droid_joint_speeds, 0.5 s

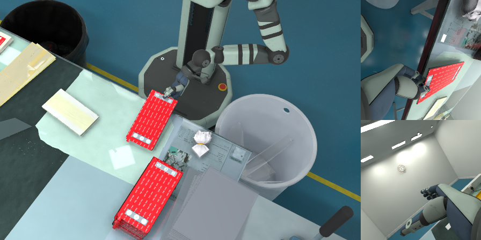R joints 148 55 93 109 68 21 42, 507 -204 677, 74 67 -6, 67 -73 9, 81, tips 13 -10 103, 18 89 104, 3 90 105, -11 90 102. L joints 4 40 118 122 -31 44 20, 431 80 40, 91 -40 8, -9 -1 100, 0, tips 14 -32 104, 20 -44 105, 5 -43 104, -8 -34 54. Torso joints 716. Camera 1149 408 1389, -44 -15 -89, -46 89 7

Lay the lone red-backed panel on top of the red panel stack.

[0.00, 0.00, 0.00, -0.01, 0.00, 0.00, 0.00, 0.00, 0.000, 0.000, 0.000, 0.000, 0.000, 0.000, 0.000, 0.000, 0.000, 0.000, 0.000, 0.000, 0.28, 0.62, 0.15, 0.54, 0.42, 0.17, 0.57, 1.00, 0.001, -0.006, -0.007, -0.002, 0.005, -0.003, 0.000, 0.002, -0.001, 0.000, 0.000, -0.005, -0.001]
